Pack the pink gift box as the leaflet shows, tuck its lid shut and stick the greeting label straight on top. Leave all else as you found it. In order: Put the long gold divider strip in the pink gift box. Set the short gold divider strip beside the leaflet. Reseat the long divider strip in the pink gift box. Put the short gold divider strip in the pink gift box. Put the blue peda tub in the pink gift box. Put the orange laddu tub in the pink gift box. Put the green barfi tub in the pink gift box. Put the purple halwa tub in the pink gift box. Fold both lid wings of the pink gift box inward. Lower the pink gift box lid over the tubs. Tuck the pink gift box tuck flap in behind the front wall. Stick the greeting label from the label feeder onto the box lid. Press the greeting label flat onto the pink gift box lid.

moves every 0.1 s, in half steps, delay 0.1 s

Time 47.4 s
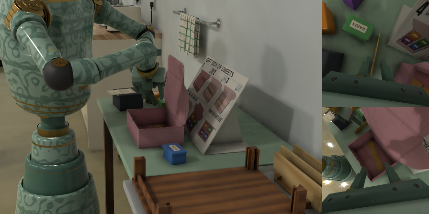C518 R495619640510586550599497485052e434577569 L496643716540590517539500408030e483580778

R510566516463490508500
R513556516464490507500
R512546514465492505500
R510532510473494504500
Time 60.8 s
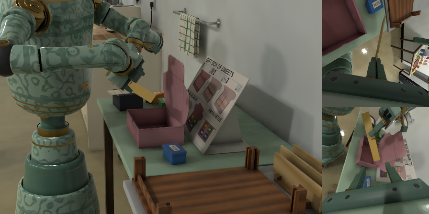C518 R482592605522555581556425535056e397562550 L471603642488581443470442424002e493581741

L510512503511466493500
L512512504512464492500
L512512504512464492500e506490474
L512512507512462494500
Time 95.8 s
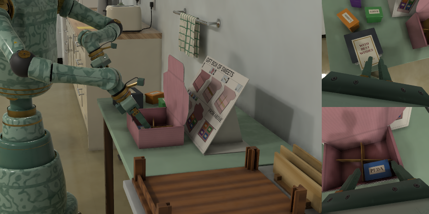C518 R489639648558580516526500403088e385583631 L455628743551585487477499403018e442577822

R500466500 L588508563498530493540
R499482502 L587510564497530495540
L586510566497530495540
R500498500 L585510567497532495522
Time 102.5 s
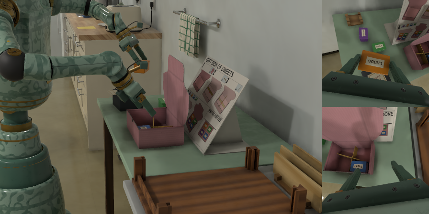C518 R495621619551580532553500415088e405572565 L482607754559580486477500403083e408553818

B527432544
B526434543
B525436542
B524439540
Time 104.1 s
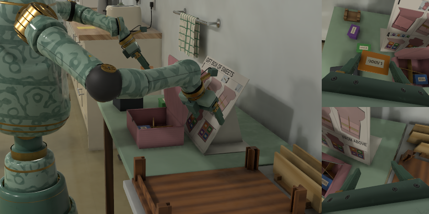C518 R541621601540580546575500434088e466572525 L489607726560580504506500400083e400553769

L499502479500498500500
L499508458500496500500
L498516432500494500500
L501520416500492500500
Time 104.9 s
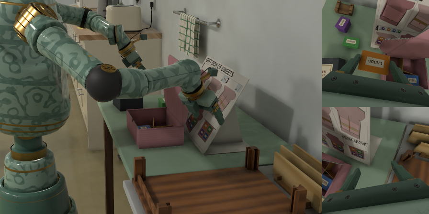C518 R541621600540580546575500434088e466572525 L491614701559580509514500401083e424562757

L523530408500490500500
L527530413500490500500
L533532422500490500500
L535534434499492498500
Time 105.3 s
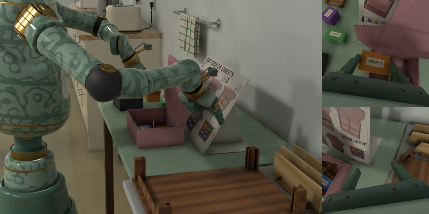C518 R541621600540580546575500434088e466572525 L497621682558580513522500402083e440569740

L525540459499494498500
L512546481
L503544497
L500536500
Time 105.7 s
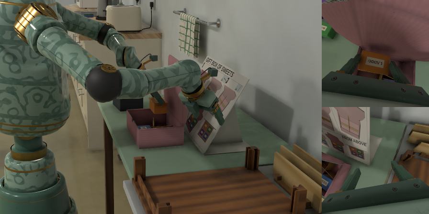C518 R541621600540580546575500434088e466572525 L502630674558580516526500403083e443575733

L498520501
L498506501
hold
hold
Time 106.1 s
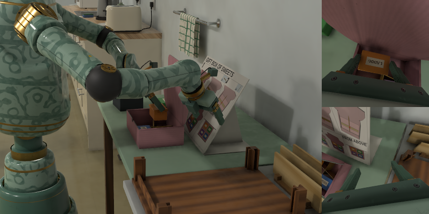C518 R541621600540580546575500434088e466572525 L502633674558580515526500403083e442576732

hold
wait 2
L513500501500502500500
L526502501500504500500
L528508500
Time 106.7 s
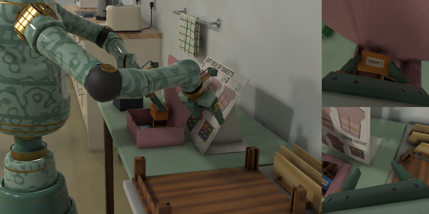C518 R541621600540580546575500434088e466572525 L505634675558580515524500403083e443576732

L517510500500502500500
L506508500
hold
hold
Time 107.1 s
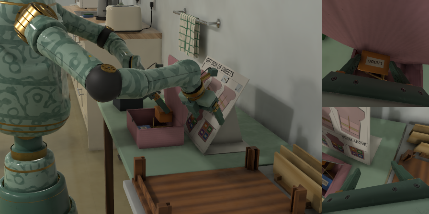C518 R541621600540580546575500434088e466572525 L507636675558580514523500403083e443576731

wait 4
L500506500
L500516500
L500520500
L498520501
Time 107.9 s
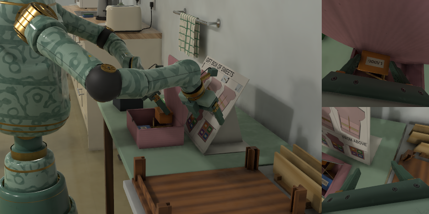C518 R541621600540580546575500434088e466572525 L507638674558580514523500403083e443577730

L498522501
L497524499
L500520500
L500516500
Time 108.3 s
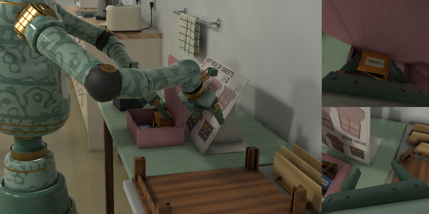C518 R541621600540580546575500434088e466572525 L507643674558580514523500403083e442580729

L498514501
L498512501500500500510
L499506498500500500505
hold
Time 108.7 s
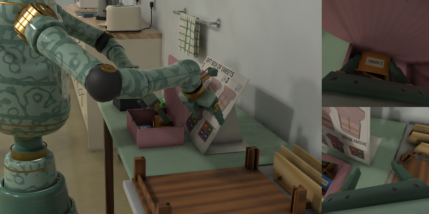C518 R541621600540580546575500434088e466572525 L507646675558580514524500403087e442581729

hold
hold
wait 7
L499478498
L498454501e509474512
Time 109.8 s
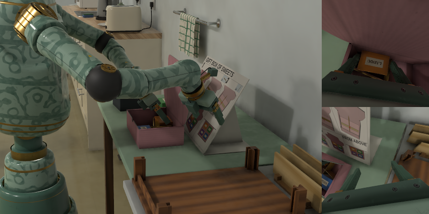C518 R541621600540580546575500434088e466572525 L507646674558580514524500403088e442580729

L496440506
L487442516
L469458542
L450478568
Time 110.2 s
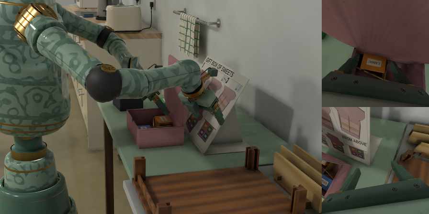C518 R541621600540580546575500434088e466572525 L505634676558580514523500403088e441574735

L448492590500502500500
L456496600500502500521
L471498605
L482500607
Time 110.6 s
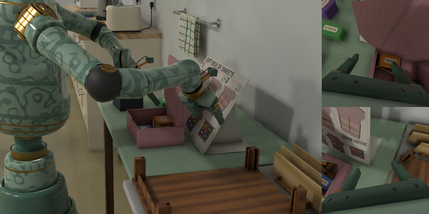C518 R541621600540580546575500434088e466572525 L496632695559580513522500403109e427570752

L494502611
L503502610
L515502610499500498500
L525504606
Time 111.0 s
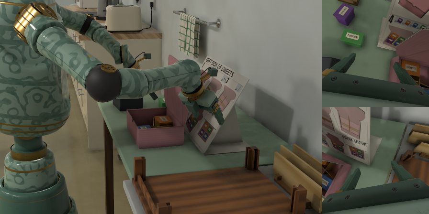C518 R541621600540580546575500434088e466572525 L495633715558580514522500403109e417566760

L536506597e483478513
L545506586
L542504566
L531502542
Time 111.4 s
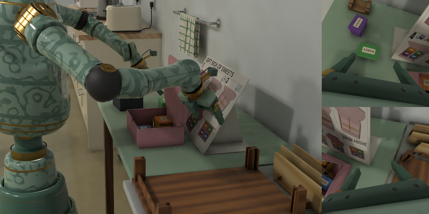C518 R541621600540580546575500434088e466572525 L503634738558580513522500402109e413561763

L516500520
hold
L500500500
hold
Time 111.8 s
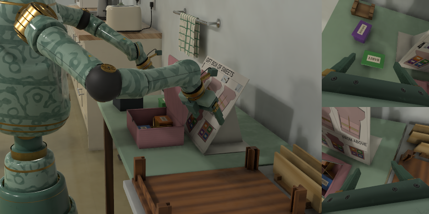C518 R541621600540580546575500434088e466572525 L507635741558580513522500402109e414561763

hold
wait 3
L503514501500502500500
L510530503
L512538504
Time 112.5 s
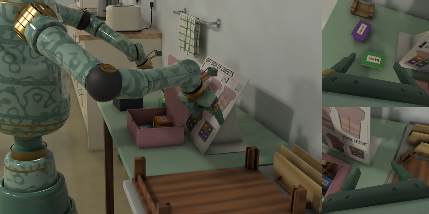C518 R541621600540580546575500434088e466572525 L508638742558580513521500402109e415562762

L512536504502502499500
L510530503
L507524502
L505522502
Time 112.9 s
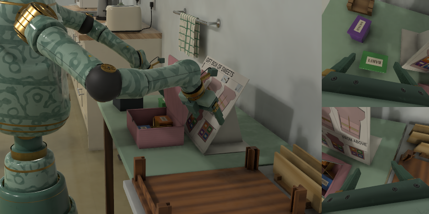C518 R541621600540580546575500434088e466572525 L510645742559580513520501402109e418566759

L504520500
L503512501
hold
hold
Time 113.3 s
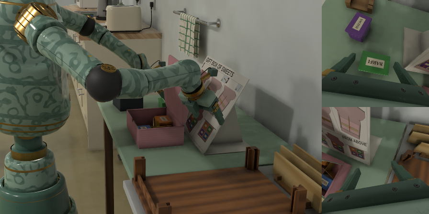C518 R541621600540580546575500434088e466572525 L511648743559580513520501402109e419568758

L499498498500500500460
L500498500500500500460
L500498500499500498460
L500500500499500498490
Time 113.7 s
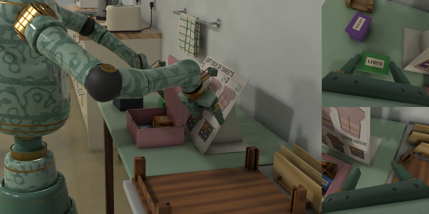C518 R541621600540580546575500434088e466572525 L511647743559580513520501402083e419568758

L499500498500500500490
L499500498500500500490
hold
hold
hold
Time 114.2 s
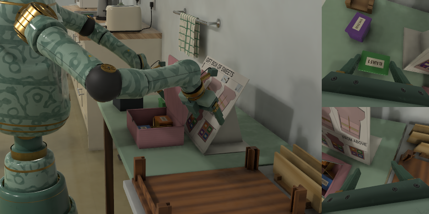C518 R541621600540580546575500434088e466572525 L511647743559580513520501402083e419568758

L500500500498500501500
hold
hold
hold
L497476499
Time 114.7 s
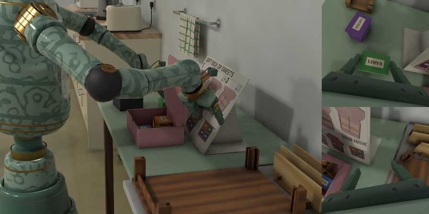C518 R541621600540580546575500434088e466572525 L511647743559580513521500402083e419568758

L495454493
L482442475
L464448449500502500500
L449450432502502499500
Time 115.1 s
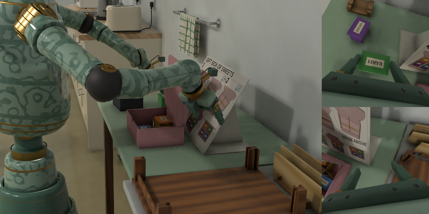C518 R541621600540580546575500434088e466572525 L508639739559580512520500402083e415563761

L442454419502502499500
L440456413
L441458411500502500500
L450460406500504500500
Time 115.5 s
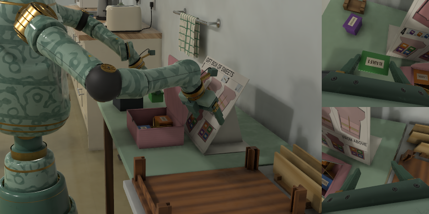C518 R541621600540580546575500434088e466572525 L496630723560579512519501402083e412562763

L460462399e540502481
L477468393500502500500e562506466
L495476389500502500500
L509484386500504500500
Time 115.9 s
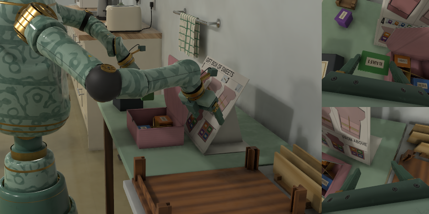C518 R541621600540580546575500434088e466572525 L489623702560579511517501402083e424564757

L518488387
L523492389499502498500
L527494390497502499500
L530498391498504501500
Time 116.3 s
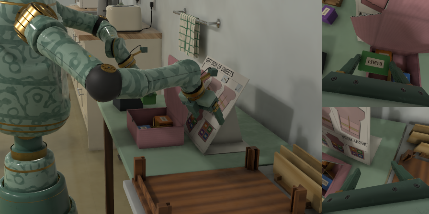C518 R541621600540580546575500434088e466572525 L493621681560579510516501401083e437567745

L532502392
L534508398500504500500
L536516408500504500500
L528530438498504501500
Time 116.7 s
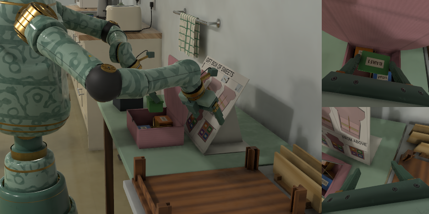C518 R541621600540580546575500434088e466572525 L499621659560579509514501401083e449570725

L518544468
L507548491
L502544499
L499526503
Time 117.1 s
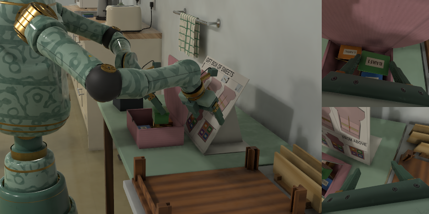C518 R541621600540580546575500434088e466572525 L504631650560580507512500401083e451576715

hold
hold
L498500501
hold
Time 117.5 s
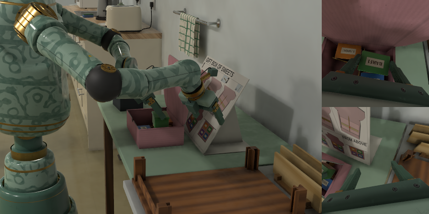C518 R541621600540580546575500434088e466572525 L504633650560580507512500401083e451576715

hold
hold
L515502499
L527506498
L525514499
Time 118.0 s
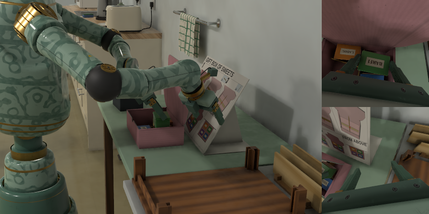C518 R541621600540580546575500434088e466572525 L506634650560580507512500401083e451576715

L513522500
L502528499
L498530501
L499528503
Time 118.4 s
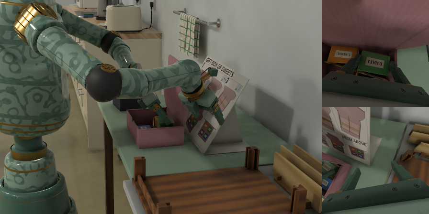C518 R541621600540580546575500434088e466572525 L509639649560580507512500401083e451578712

L498526501
L498522501
L498518501
L500514500
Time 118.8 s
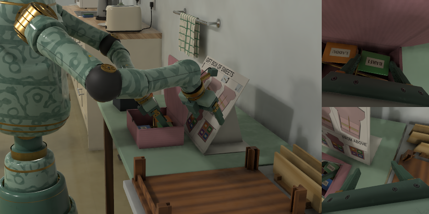C518 R541621600540580546575500434088e466572525 L509645650560580507512500401083e450581711

L499512498500500500510
L497506499500500500505
L496502501
hold
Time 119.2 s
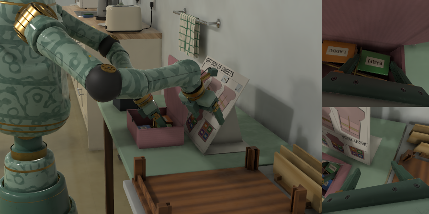C518 R541621600540580546575500434088e466572525 L509647650560580507512500401088e449582711

hold
L500498500
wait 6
L500476500
L500452500
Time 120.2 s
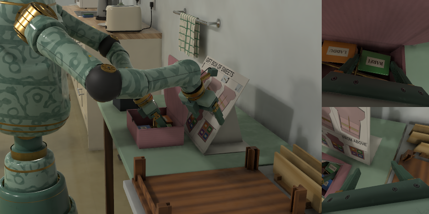C518 R541621600540580546575500434088e466572525 L509646650560580507512500401088e449582711

L496436500
L489434498500496500500
L465434492502488499500e511476500
L445438489502482499500
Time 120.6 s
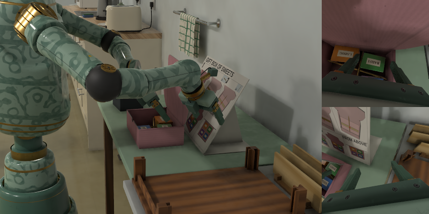C518 R541621600540580546575500434088e466572525 L505632649560580509516500401088e451576713

L444450487501482497500
L458464490501486497500
L477482496
hold
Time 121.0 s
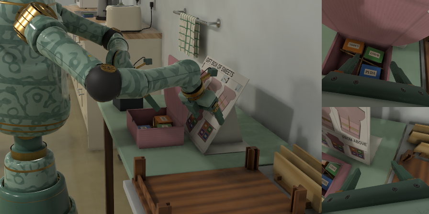C518 R541621600540580546575500434088e466572525 L497624647560578515524500403088e452575711

hold
L500498500
hold
B504501500
B510503499
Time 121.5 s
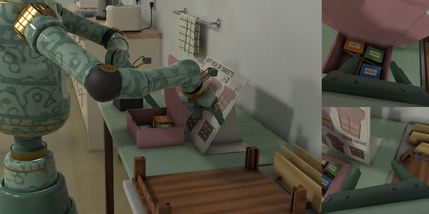C518 R541621600540580546575500434088e467572525 L497623647560579515525500403088e453575712

B516505497
B518506496
B518505497
B515504498
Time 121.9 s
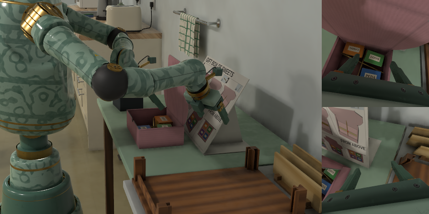C518 R547621603540580545575500433088e472572528 L503624650560579515524500403088e460575715

B509503499
hold
L496498500
hold
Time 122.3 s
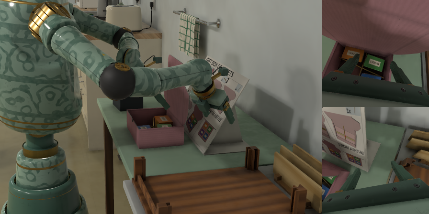C518 R549621604540580545575500433088e474572529 L506624652560579515524500403088e462575716

hold
hold
hold
hold
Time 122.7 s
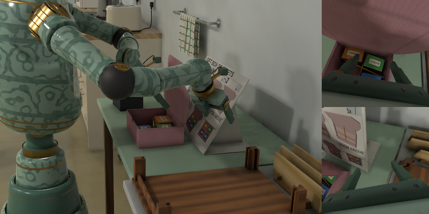C518 R549621604540580545575500433088e474572529 L506624652560579515524500403088e462575716

L489502521
L480504544500502500500
L469506570
L463508587500502500500
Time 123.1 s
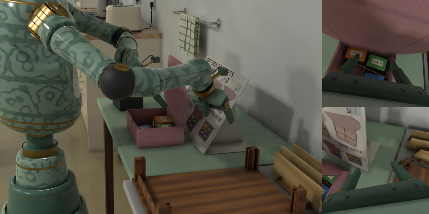C518 R549621604540580545575500433088e474572529 L503624657560579514523500403088e459575724

L462506596500502500500
L465500599500502500500
L469492602500502500500
L475484602500504500500
